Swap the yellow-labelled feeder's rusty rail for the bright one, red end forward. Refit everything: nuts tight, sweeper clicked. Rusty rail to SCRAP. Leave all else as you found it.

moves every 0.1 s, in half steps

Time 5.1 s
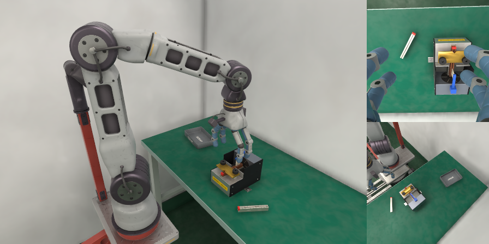C528 R537612416502600501444501583092t518444647i518552647m482552647r482448647e446523401

R503512528504500498500t500507500i500489500m500489500r500511500
R503512528504500498500t500508500i500489500m500489500r500511500
R503512528503500495500t500508500i500489500m500489500r500511500
R502512530503500495500t500509500i500488500m500488500r500512500
R503512528t500509500i500488500m500488500r500512500
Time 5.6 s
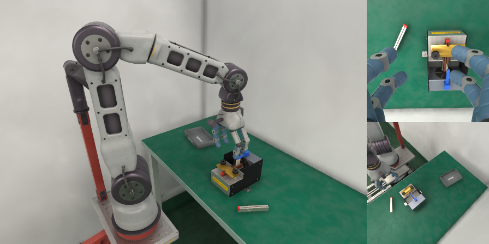C528 R538615423505600503444500583064t518456647i518536647m482536647r482464647e447523400

R503512528502500497500t500509500i500488500m500488500r500512500
R505512529503500495500t500509500i500494500m500494500r500506500
R502512530t500510500i500494500m500494500r500506500
R503514528504500498500t500511500i500496500m500496500r500504500
R502514527504500498500
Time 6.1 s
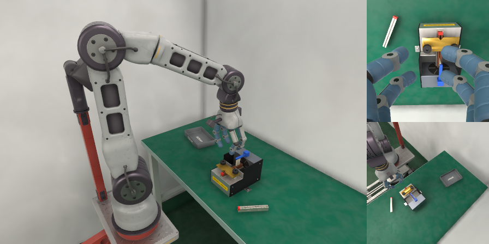C528 R539619431508600505444500583037t518471647i518524647m482524647r482476647e449523401

R503514525503500495500t500513496i500481493m500481493r500519493
R503512525t500502500i500499500m500499500r500501500
R504512524502500497500t500503499i500498499m500498499r500502499
R502512523504500498500t500498502i500509503m500509503r500491503
R502512520i500505501m500505501r500495501
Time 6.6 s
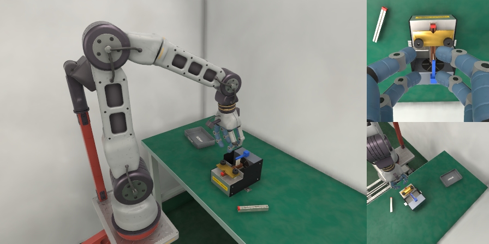C528 R540622437511599507444500583024t518478646i518518646m482518646r482482646e451523401

R503512518501500498500
R504514517501500498500
R502512515502500497500
R500512514
R500512512
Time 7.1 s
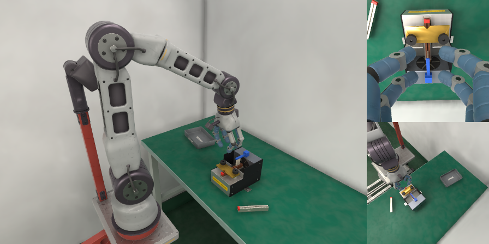C528 R540625442513599508445500583028t518478647i518522646m482522646r482478646e453523402

R501514510
R501512506
R502512504501500498500
R501508503
hold
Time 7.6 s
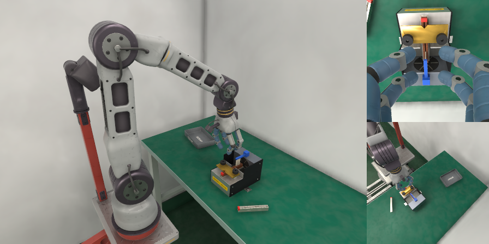C528 R540628443513599509445500583028t518478647i518522646m482522646r482478646e455523403

R500500500
hold
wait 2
R528512515
R555524530
R568532538
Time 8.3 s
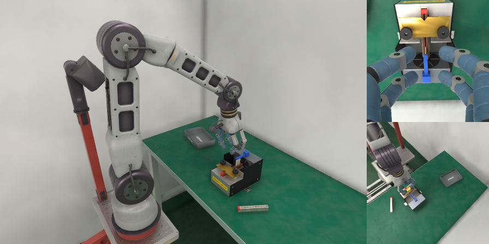C528 R546631446513599509445500583028t518478647i518522646m482522646r482478646e462523406

R563530535
R556536531
R542538524
R525540516
R512538507
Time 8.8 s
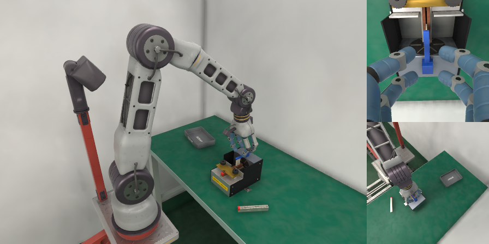C528 R558640453513599509445500583028t518478647i518522646m482522646r482478646e478527414

R503530502
R500522500
R500512500
R500506500500498500500
hold
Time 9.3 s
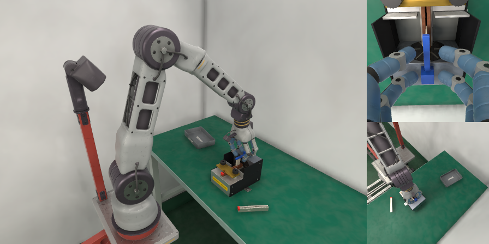C528 R559645454513599509444500583028t518478647i518522646m482522646r482478646e481527415

R500500500
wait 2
Rt500504500i500497500m500497500r500503500
R500500500500502500500t500506500i500495500m500495500r500505500
hold
R500500500500500500500t500506500i500495500m500495500r500505500
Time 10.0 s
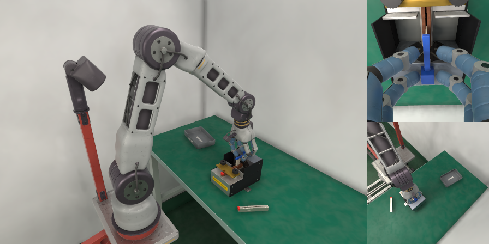C528 R559645454513599509445500583019t518483647i518518646m482518646r482482646e481527415

Rt500506500i500495500m500495500r500505500
Rt500506500i500495500m500495500r500505500
Rt500506500i500495500m500495500r500499500
Rt500501500i500495500m500500499
Ri500495500m500500499r500499499
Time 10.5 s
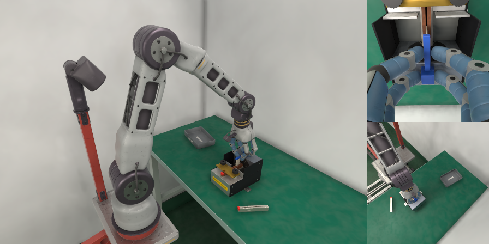C528 R559645454513599509444500583007t518489648i518511647m482515647r482483647e481527415

Ri500495500
Rt500511495i500489495m500488495r500513495
Rt500529484i500465477m500463479r500537479
Rt500541469i500451453m500448456r500552457
R500498500t500544463i500448444m500446448r500555449
R500492500m500446448
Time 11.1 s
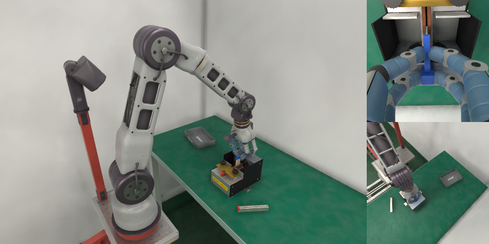C528 R559645454513599509444500583000t518491646i518508646m482513645r482486645e481527415

R500484500t500542464r500553450
R498478499
R501476503t500541465
R503466514498500503500
R507458530495500508500
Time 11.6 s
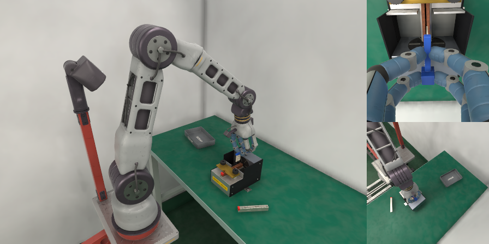C528 R559640454513599509444500583000t519492645i518508645m482513645r482486645e478527414

R513462558491500514500
R517472584488500519500
R522492604485500524500
R522510607483500527500
R521546594482500529500
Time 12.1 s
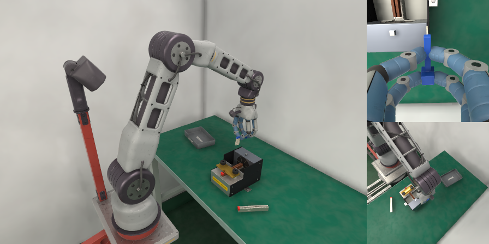C528 R563634475495600497444500583000t519492645i518508645m482513645r482487645e493534429

R517576575482500529500
R513598554482500529500
R509604534484500525500t500541467m500446448r500553451
R505598518487500520500
R504584509490500515500
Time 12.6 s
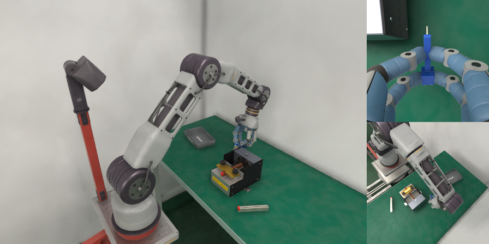C528 R565657488473594482444500583000t519492645i518508645m482513645r482486645e514556448

R501566506494500510500
R501552503496500507500
R500534500
R500522500
R500510500
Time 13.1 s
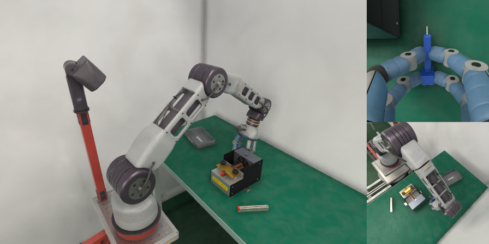C528 R565669488467592478444500583000t519492645i518508645m482513645r482486645e520564453

hold
hold
Rt500524487i500466478m500465480r500533481
Rt499500500i500499500m500499500r500501500
Rt500499500i500500501m500500501r500500501
Ri500501500m500500499r500500499
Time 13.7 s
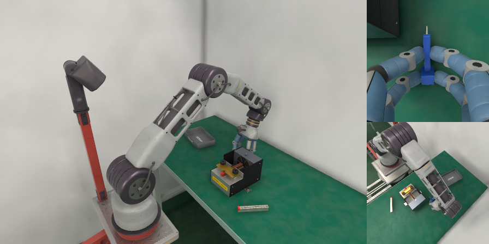C528 R565669488467592479444500583005t518489646i518510646m482515646r482484646e520564453

Rt500500499m500500499r500501499
Rt500500499i500500499m500500499r500500499
Rt500496499i500504499m500504500r500497500
R500498500t500489500i500512500m500509501r500491501
R500480500501502498500t500488501i500514500m500511501r500489501
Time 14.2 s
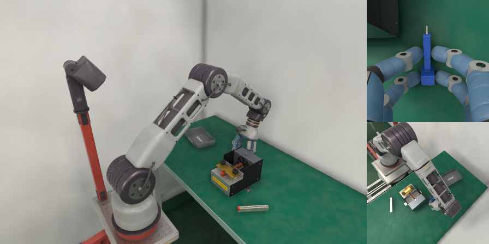C528 R565670488467592478444500583014t518485645i518514646m482519646r482481646e520564453

R498458499502504497500t500492501i500509501m500506501r500493501
R498434496503506495500m500502501r500498501
R495420492504508493500m500498500r500501500
R490406489506512490500r500503500
R485400483507514488500
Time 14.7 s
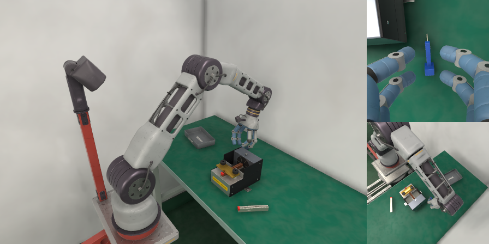C528 R564653487471594484450500587031t518477646i518523647m482524647r482475647e513553447

R476404471507514485500
R464416456507516485500
R450444437508518484500
R439472424508518484500
R433494419505516484500
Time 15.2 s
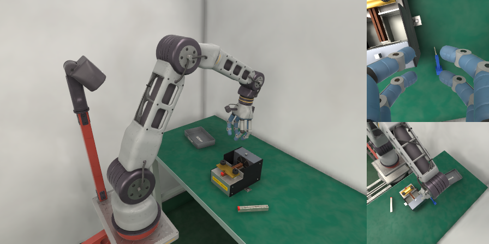C528 R554635475484598494463499593031t518477646i518523647m482523646r482477646e493535430

R431502418505516484500
R431506418505516484500
R434508420504514486500
R441520432503512488500
R453528444501510491500
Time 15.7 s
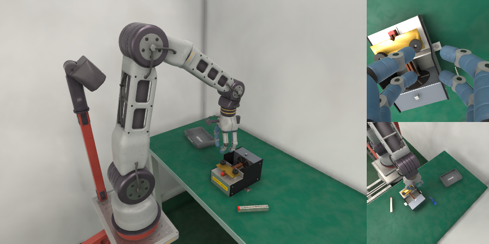C528 R538637455496600500476499597031t518477646i518523647m482523646r482477646e471525413

R470536462500508493500
R483538478
R492526490
R497510498500500500500
hold
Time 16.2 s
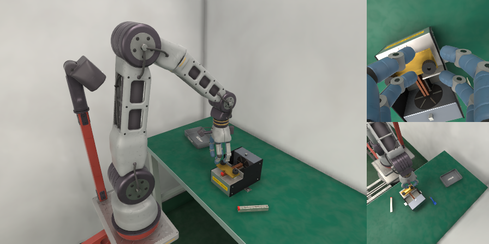C528 R533644449500600500479500598031t518477646i518523647m482523646r482477646e468524411

hold
R502518501
R502534501
R502536501
R500522500501502498500
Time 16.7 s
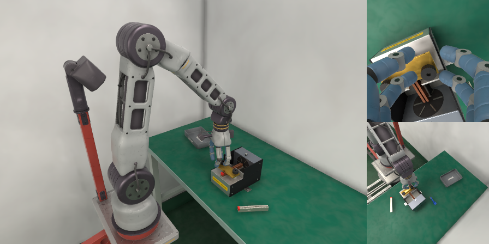C528 R533649449500600500479500598031t518477646i518523647m482523646r482477646e471525413

R500512500
hold
hold
hold
Rt500504500i500496500m500492500r500508500
hold
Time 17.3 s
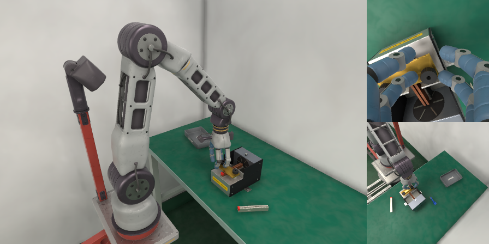C528 R533651449501600501480499598027t518479646i518522647m482520647r482480647e472525413

Rm500493500
Rm500493500r500504500
Rm500490499r500506499
Rm500487497r500509498
Rm500484495r500512497
Rm500482493r500514496
R500502500m500481491r500516495
Rm500480491r500518493
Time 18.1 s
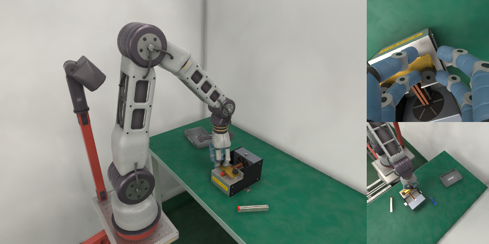C528 R533651450501600501480499598023t518481646i518519647m482517648r482483648e472525413

hold
hold
R503500492498450499500
R507500485498402499500
R512500484500380500500m500497499r500503499
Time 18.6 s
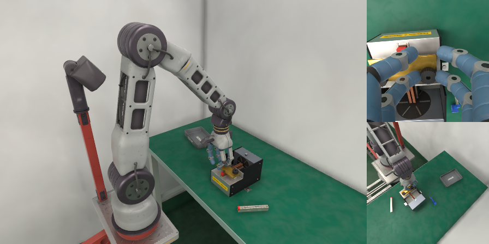C528 R534651448501600500440500580023t518481646i518519647m482517647r482483648e472525413

R513500487500386500500m500495498r500505497
R509500494498426499500m500493497r500506496
R504500498498470499500m500489495r500509495
Rm500486494r500511495
Rm500484494r500514496
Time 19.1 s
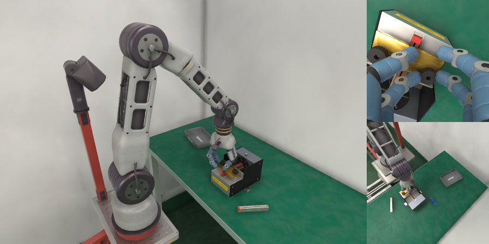C528 R536651446500600500412500547023t518481646i518519647m482517647r482483646e473525413

R500500500500500500500
hold
R507498497m500499500r500501500
R517498492499500502500m500501500r500500499
R519500481t500499500i500501500r500499499
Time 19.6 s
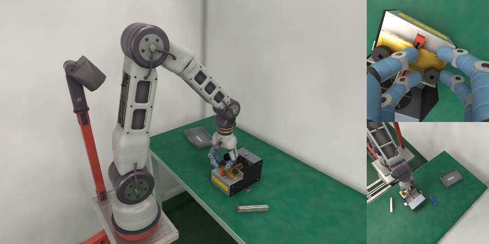C528 R537651446500600500412500547023t518481646i518519647m482525648r482484646e473525413

R512500470r500497500
R485500479t500498500i500502500m500492498
R450502508r500498500
R447500531m500491498
R484500533m500499499r500498500
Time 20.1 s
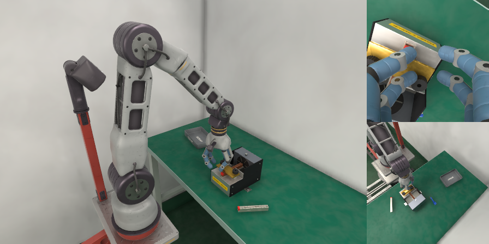C528 R531650445500600499412500547027t518479646i518521647m482519647r482474647e469525411

R515500533m500501500r500502499
R515502540m500502500r500507498
R523500524r500511498
R550500492m500501500r500514497
R553500469r500512497
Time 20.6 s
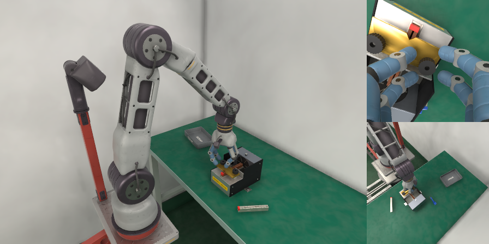C528 R539651449500600500412500547027t518479646i518521647m482521646r482480646e475526415

R516500467r500502500
R487500468r500498501
R484500462r500496501
R476500475m500490498r500497501
R448500507m500487498
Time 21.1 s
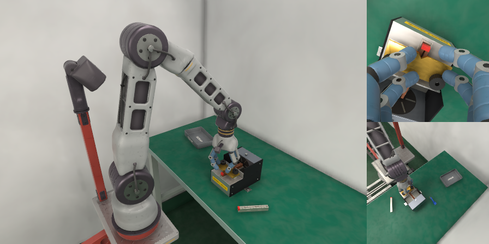C528 R536650442500600500412500547027t518479646i518521647m482524647r482479646e473525411

R449500529m500489498
R484500533m500498500
R513500532m500502500
R515502540r500508498
R524500525r500512497
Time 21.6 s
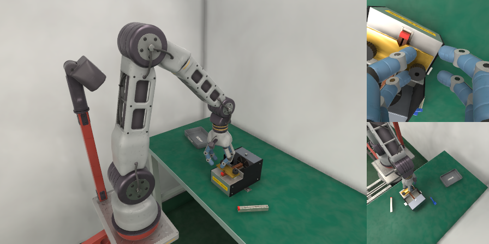C528 R533650451500600499412500547027t518479646i518521647m482521646r482469648e472525413

R552500493r500514497
R551500468r500512497
R516500467r500501500
R486500470m500499500r500497501
R485500460m500494499
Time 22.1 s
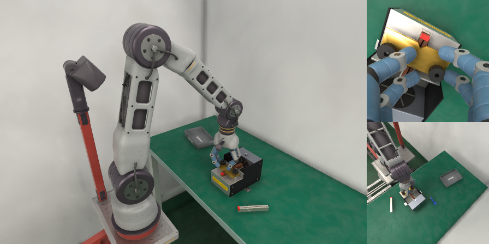C528 R538650445499600500412500547027t518479646i518521647m482530648r482480646e475526413

R477500473m500491499
R448500507m500487498
R449500532m500489498
R484500533m500498499
R515500533m500502500
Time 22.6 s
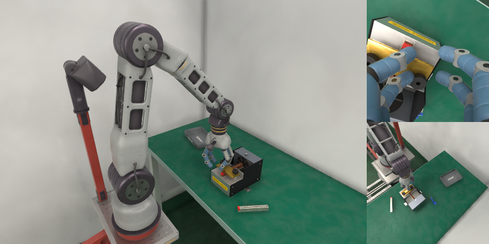C528 R532650447500600499412500547027t518479646i518521647m482519646r482471648e469525411

R515500540r500507499
R524502525r500511498
R550502492r500514497
R551500468r500512497
R516498467r500502500
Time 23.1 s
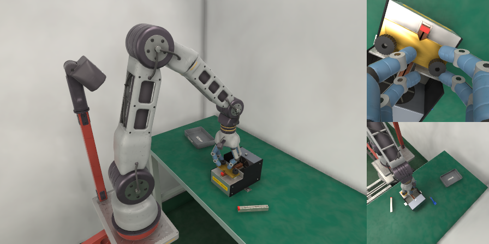C528 R540650447499600500412500547027t518479646i518521647m482525647r482483645e476526414

R487498468r500497501
R485500460m500494499
R476502475m500490498
R450500508m500487498
R449500532m500489498
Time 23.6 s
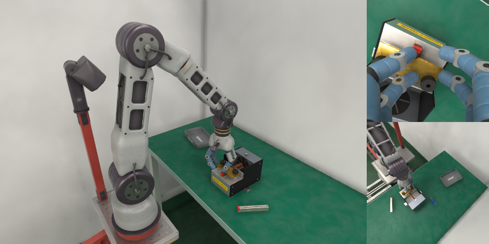C528 R532650444500600500412500547027t518479646i518521647m482520646r482479647e470525411

R484500533m500498500
R513500532m500502500
R515500540r500508498
R524502525r500511498
R552502493r500514497
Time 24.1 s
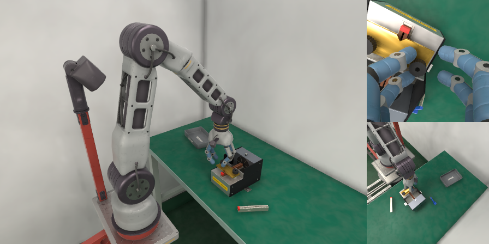C528 R535650451500600499412500547027t518479646i518521647m482521646r482476647e473525414

R551500468r500511498
R514500466r500502500
R487498468r500498501
R485500460r500496501
R476500475m500490498
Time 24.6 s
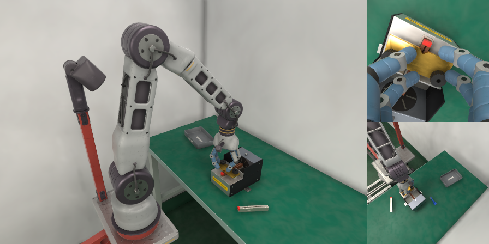C528 R538650442499600500412500547027t518479646i518521647m482530648r482480647e474525412

R448500507m500487498
R449500532m500489498
R484500533m500498500
R520500520m500502500
R529500507r500508498
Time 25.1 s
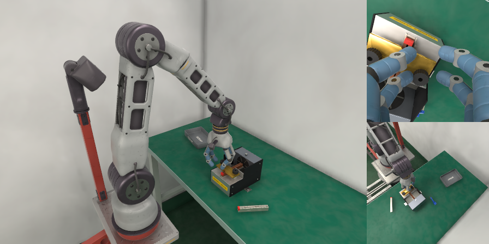C528 R534650447500600499412500547027t518479646i518521647m482520646r482473648e470525412

R522500495r500510498
R512500496
Rr500503499
Rr500499500
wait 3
R501500498
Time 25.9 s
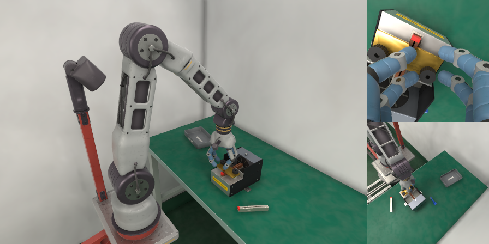C528 R536650447500600500412500547027t518479646i518521647m482521646r482479646e472525413

hold
hold
hold
R511502493
R521502485
R516502475
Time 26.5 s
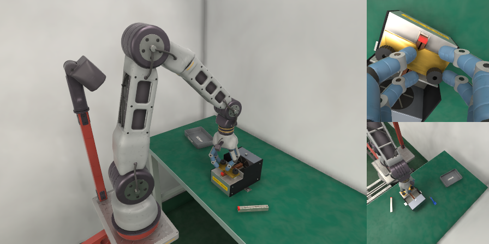C528 R538650445499600500412500547027t518479646i518521647m482529647r482479646e474526413

R500500469
R468500491501500498500m500490499
R444500521m500488498
R461500535m500494499
R501500532m500499500
